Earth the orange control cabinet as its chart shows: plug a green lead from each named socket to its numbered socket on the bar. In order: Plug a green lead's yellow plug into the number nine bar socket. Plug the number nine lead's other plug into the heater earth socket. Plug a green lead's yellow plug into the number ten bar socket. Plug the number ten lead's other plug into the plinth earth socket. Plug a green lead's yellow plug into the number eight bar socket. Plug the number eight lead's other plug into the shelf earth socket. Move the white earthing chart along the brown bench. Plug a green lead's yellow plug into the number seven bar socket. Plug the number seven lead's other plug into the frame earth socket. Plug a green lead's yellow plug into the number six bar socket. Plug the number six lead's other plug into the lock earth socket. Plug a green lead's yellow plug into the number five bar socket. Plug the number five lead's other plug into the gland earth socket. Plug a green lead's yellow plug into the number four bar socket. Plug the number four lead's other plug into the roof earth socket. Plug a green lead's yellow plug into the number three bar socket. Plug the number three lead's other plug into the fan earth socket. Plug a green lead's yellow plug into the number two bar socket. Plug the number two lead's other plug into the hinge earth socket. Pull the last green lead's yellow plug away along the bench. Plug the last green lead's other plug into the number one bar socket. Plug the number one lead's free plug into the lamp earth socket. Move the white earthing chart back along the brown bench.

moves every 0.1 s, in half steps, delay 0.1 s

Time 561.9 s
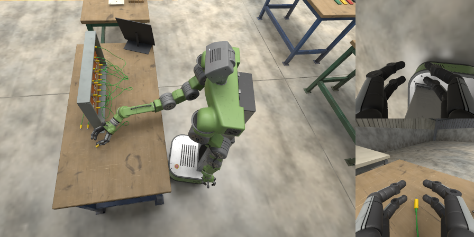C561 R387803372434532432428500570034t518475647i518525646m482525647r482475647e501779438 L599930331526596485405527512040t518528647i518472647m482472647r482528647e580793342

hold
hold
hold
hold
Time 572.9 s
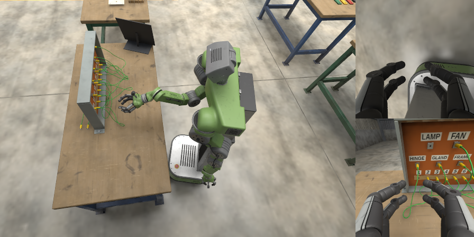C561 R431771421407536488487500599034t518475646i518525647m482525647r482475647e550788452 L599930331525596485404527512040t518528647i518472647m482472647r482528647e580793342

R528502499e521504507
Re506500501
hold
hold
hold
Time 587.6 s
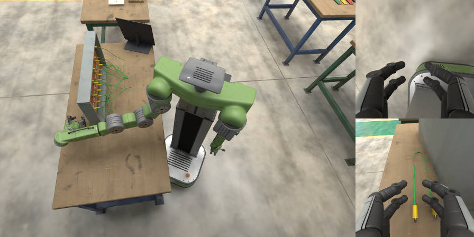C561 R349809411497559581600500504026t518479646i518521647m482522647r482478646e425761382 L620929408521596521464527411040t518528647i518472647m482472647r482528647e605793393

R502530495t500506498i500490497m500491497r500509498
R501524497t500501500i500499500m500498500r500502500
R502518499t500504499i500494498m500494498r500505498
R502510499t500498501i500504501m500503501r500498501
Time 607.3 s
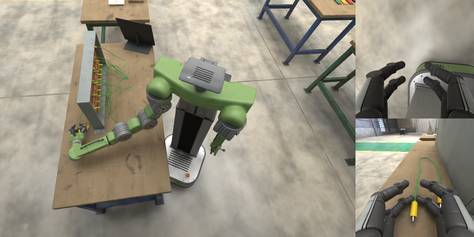C561 R348816402473537589596500530022t518481647i518519646m482509643r482493643e434775376 L620929408521596521464527411040t518528647i518472647m482472647r482528647e605793392

Rm500484492
hold
hold
R502496499
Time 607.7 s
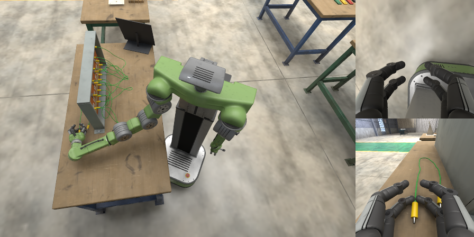C561 R348816402473537589596500530022t518481647i518519646m482509643r482493643e434775376 L620929408521596521464527411040t518528647i518472647m482472647r482528647e605793392

R502492495
R504484472500498500500
R507476445500496500500
R514478408500494500500
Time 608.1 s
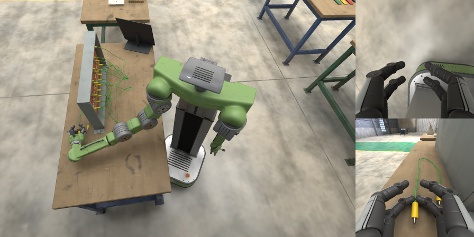C561 R349813396471537588595500531022t518481647i518519646m482509643r482493643e434774374 L620929408521596521464527411040t518528647i518472647m482472647r482528647e605793392

R517484380500490500500
R521492368500486500500
R524496369500482500500
R526500370500476500500
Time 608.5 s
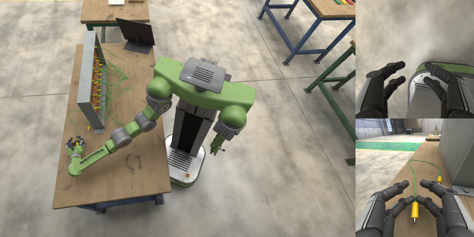C561 R353811366461536585591500542022t518481647i518519646m482509643r482493643e436769360 L620929407521596521464527411040t518528647i518472647m482472647r482528647e605793392

R530500373497470499500
R538498374497462499500
R546498377498454501500
R560500389500444500500
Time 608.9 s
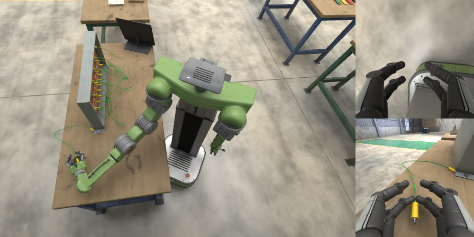C561 R361812338438537569574500567022t518481647i518519646m482509643r482493643e446771352 L620929407521596521464527411040t518528647i518472647m482472647r482528647e605793392

R571498401500436500500
R585498417500434500500
R595498432500434500500
R610498452500436500500
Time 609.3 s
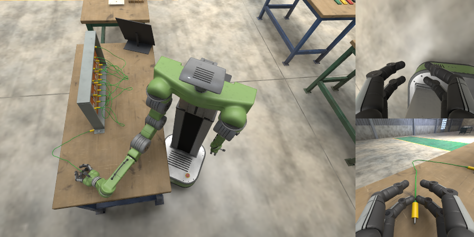C561 R376812321415538537540499592022t518481647i518519646m482509643r482493643e468784364 L620930408521596521464527411040t518528647i518472647m482472647r482528647e605793392

R623500466501440502500
R629500481501446502500
R631500491500454500500
R632500499500462500500
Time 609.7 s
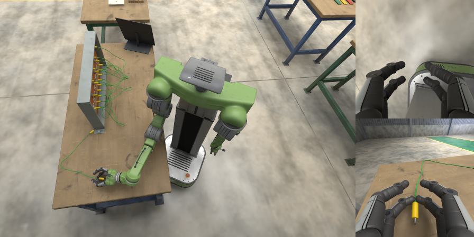C561 R403811315407538501500499600022t518481647i518519646m482509643r482493643e485791387 L620930408521596521463527411040t518528647i518472647m482472647r482528647e605793392

R630500506500466500500
R630500511500470500500
R628502516500476500500
R620510517500480500500
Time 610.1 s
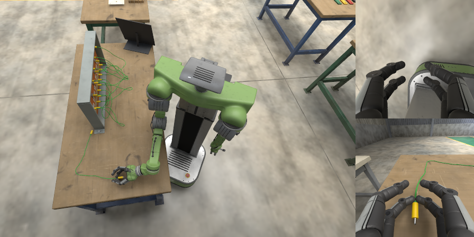C561 R431811316410538479478500597022t518481647i518519646m482509643r482493643e489791406 L620930408521596521463527411040t518528647i518472647m482472647r482528647e605793392

R606518516500484500500
R581522512500488500500
R553522508500492500500
R526516506
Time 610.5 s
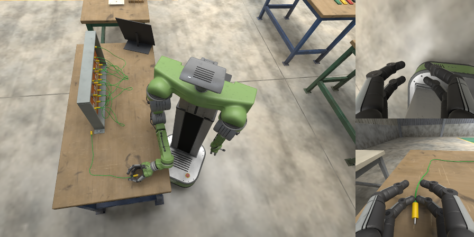C561 R450815318412537470468500595022t518481647i518519646m482509643r482493643e486791412 L620930408521596521463527411040t518528647i518472647m482472647r482528647e605793392

hold
hold
hold
hold
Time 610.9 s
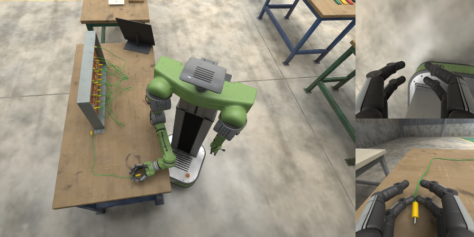C561 R451816319412537470468500595022t518481647i518519646m482509643r482493643e486791412 L620930408521596521463527411040t518528647i518472647m482472647r482528647e605793392

hold
R497502499
R497504499
hold
hold
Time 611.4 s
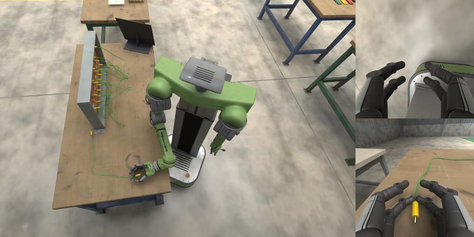C561 R451816319412537470468500595022t518481647i518519646m482509643r482493643e486791412 L620930408521596521463527411040t518528647i518472647m482472647r482528647e605793392

Rt500499500i500501500m500508503r500491503
Rt500494500i500506500m500520504r500477504
Rm500523503r500475504
Rm500522502r500479502
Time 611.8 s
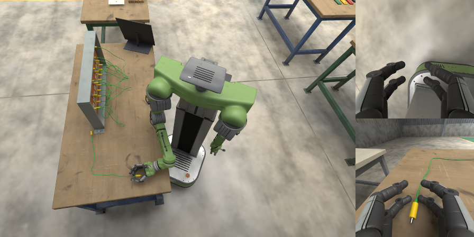C561 R451816319412537470468500595031t518476647i518523647m482522646r482477646e486791412 L620930408521596521463527411040t518528647i518472647m482472647r482528647e605793392

Rm500515501r500486501
hold
R498502501502500499500m500504500r500496500
R498496501m500501500r500499500
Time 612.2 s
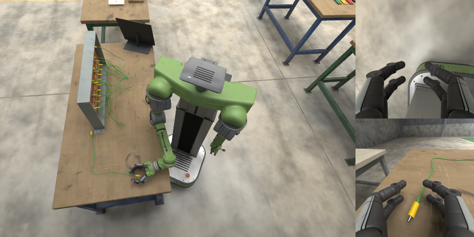C561 R451816319412537470468500595034t518475647i518525647m482535647r482465647e486791412 L620930408521596521463527411040t518528647i518472647m482472647r482528647e605793392

R499486498m500497500r500502500
R499466498m500492500r500506500
R500452500m500491500r500509500
R500450500
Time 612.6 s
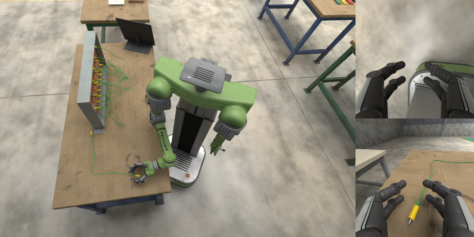C561 R451810319412538470468499595034t518475647i518525647m482529647r482470647e486789412 L620930408521596521463527411040t518528647i518472647m482472647r482528647e605793392

R499458498
R497474499r500502500
hold
hold
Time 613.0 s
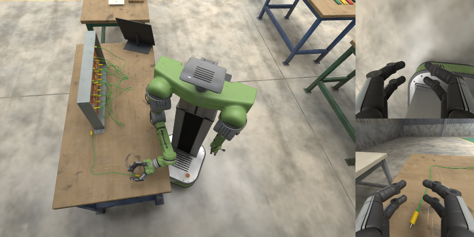C561 R451803319412538470468499595034t518475647i518525647m482526647r482474647e486788411 L620930408521596521463527411040t518528647i518472647m482472647r482528647e605793392

hold
R473492507498514505500
R442482516496530510500
R415476529498544516500
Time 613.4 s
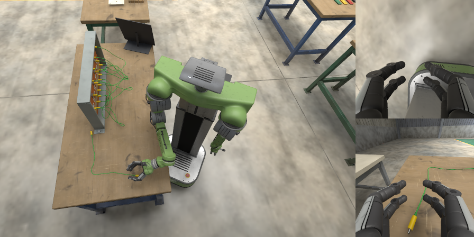C561 R445802321408534479478500597034t518475647i518525647m482526647r482474647e488788409 L620930408521596521463527411040t518528647i518472647m482472647r482528647e605793392

R396472541499556518500
R386472554499562518500
R388476564501564517500
R392480573504564514500
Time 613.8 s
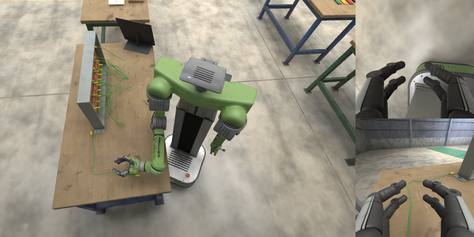C561 R422796333404522520520500598034t518475647i518525647m482526647r482475647e489789397 L620930408521596521463527411040t518528647i518472647m482472647r482528647e605793392

R396484578505562511500
R399490585503562507500
R401496589502562504500
R405502594500560500500
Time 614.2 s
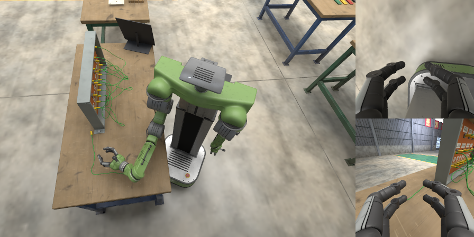C561 R401793352422516560561500579034t518475647i518525647m482526647r482475647e481787384 L620930408521596521463527411040t518528647i518472647m482472647r482528647e605793392

R406508597497558499500
R409516599494556496500
R413520599491554493500
R423526597486548493500
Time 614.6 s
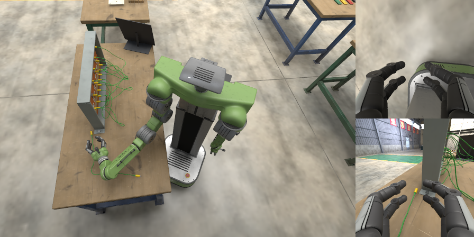C561 R383797373454520586588500547034t518475647i518525647m482526647r482475647e465783375 L620930408521596521464527411040t518528647i518472647m482472647r482528647e605793392

R434530590484540494500
R452528572484530494500
R471522551486518497500
R487512527491508499500
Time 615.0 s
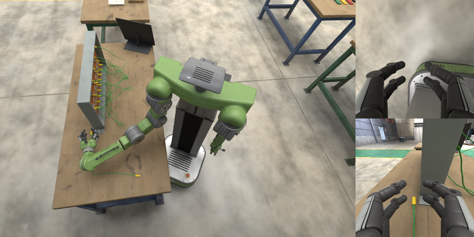C561 R372803389476531592597500525034t518475647i518525647m482526647r482475647e451780374 L620929408521596521464527411040t518528647i518472647m482472647r482528647e605793392

hold
hold
hold
hold
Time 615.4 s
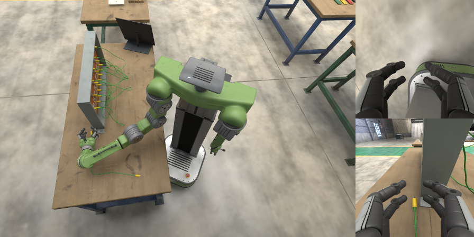C561 R372803390477532592597500524034t518475647i518525647m482526647r482475647e450780375 L620930408521596521464527411040t518528647i518472647m482472647r482528647e605793392

hold
hold
R502496499
hold
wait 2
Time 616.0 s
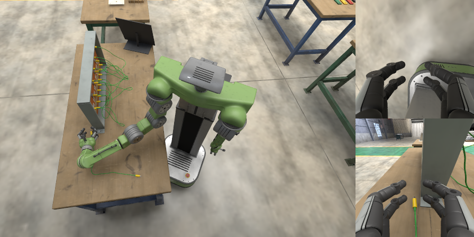C561 R372803389477532592597500524034t518475647i518525647m482526647r482475647e450780375 L620930408521596521464527411040t518528647i518472647m482472647r482528647e605793392

R501512502500498500500t500505500i500495500m500494500r500506500
R501526502500496500500
R501536502500494500500t500505500i500495500m500495500
R498540501t500507498i500490497m500489497r500511497
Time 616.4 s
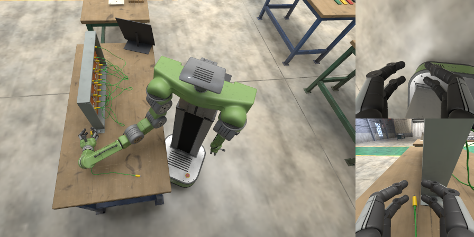C561 R372808390475532591596500527024t518480647i518520647m482520647r482480647e451782375 L620930408521596521464527411040t518528647i518472647m482472647r482528647e605793392

R498538501500496500500t500501500i500499500m500499500r500501500
R500532500m500501500
R503524501
R503514501
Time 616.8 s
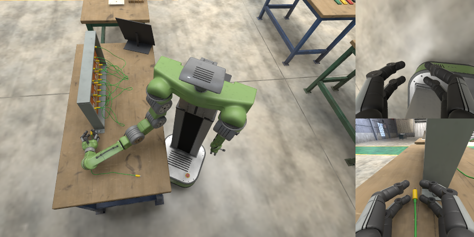C561 R372815390473532591596500528021t518481647i518519646m482518646r482482647e452785375 L620930408521596521464527411040t518528647i518472647m482472647r482528647e605793392

R500506500
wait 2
Rm500501501
Rm500501500r500509500
Rm500498500r500517493
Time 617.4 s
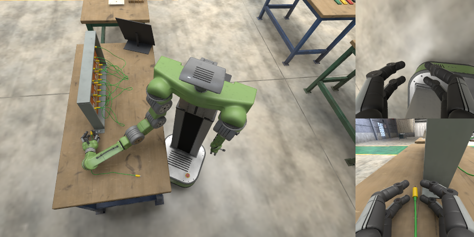C561 R371816390473532591596500528022t518481647i518519646m482518646r482481647e452785375 L620930408521596521464527411040t518528647i518472647m482472647r482528647e605793392

Rm500483493r500517493
Rr500516492
Rr500515491
hold
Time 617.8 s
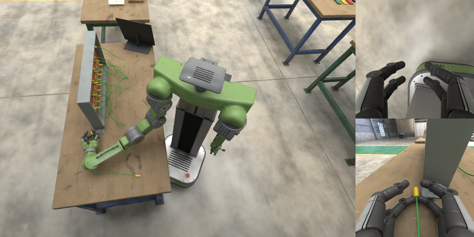C561 R371816390473532591596500528022t518481647i518519646m482513644r482494643e452785375 L620930408521596521464527411040t518528647i518472647m482472647r482528647e605793392

Rr500515491
hold
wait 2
R503490501
R503480501
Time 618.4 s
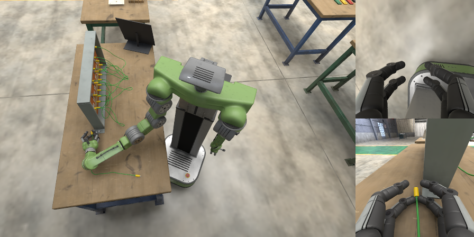C561 R372815390473532591596500528022t518481647i518519646m482513644r482495642e452785375 L620930408521596521464527411040t518528647i518472647m482472647r482528647e605793392

R502464499
R500454500
R500454500
R500464500
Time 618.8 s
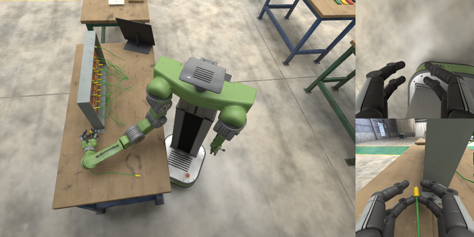C561 R372808390473533591596500529022t518481647i518519646m482513644r482495642e452783376 L620930408521596521464527411040t518528647i518472647m482472647r482528647e605793392

R500480500
R503494501500500500500
hold
hold
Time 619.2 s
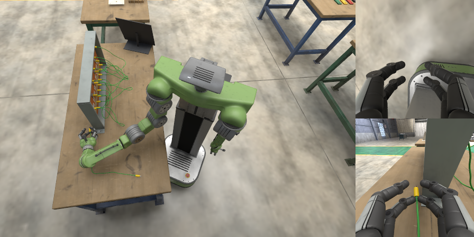C561 R372805390473533591596500529022t518481647i518519646m482513644r482495642e453782376 L620930408521596521464527411040t518528647i518472647m482472647r482528647e605793392

B501501501
B507506500
B517514500
B524520500
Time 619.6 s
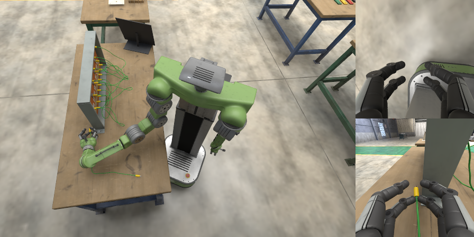C561 R372805387473533590596500529022t518481647i518519646m482513644r482495642e454782372 L621929404521596520464527411040t518528647i518472647m482472647r482528647e606793388

B523519500
B514511500
R498500505 B502508500
B491514500
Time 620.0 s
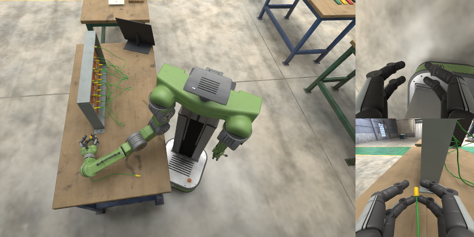C561 R376804376473532591596500529022t518481647i518519646m482513644r482495642e457782364 L624930395521595522464528411040t518528647i518472647m482472647r482528647e609793380

B484526500
B479537500
B476547500
B474554500
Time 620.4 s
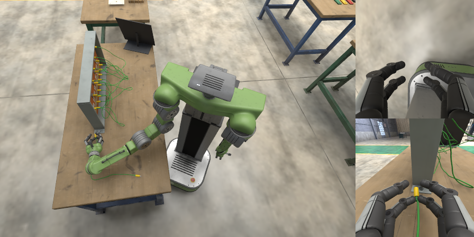C561 R388805381473533590596500529022t518481647i518519646m482513644r482495642e474782366 L637929398521596520464527411040t518528647i518472647m482472647r482528647e626793382

B472557500
B472555500
B473552500
B477545501
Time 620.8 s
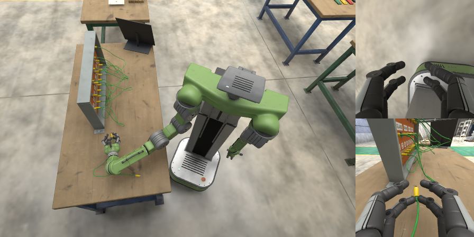C561 R416804381473532591596500529022t518481647i518519646m482513644r482495642e499782368 L664930399521596521464527411040t518528647i518472647m482472647r482528647e652793384

B481537501
B487526500
B493514500
hold
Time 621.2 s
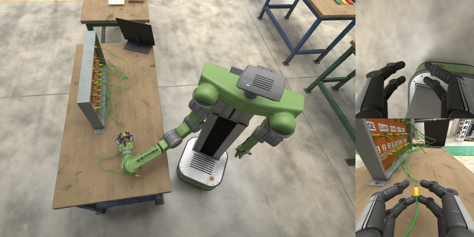C561 R433804383472532590596501529022t518481647i518519646m482513644r482495642e513782369 L680930401520596521463527411040t518528647i518472647m482472647r482528647e665793385

hold
hold
hold
hold
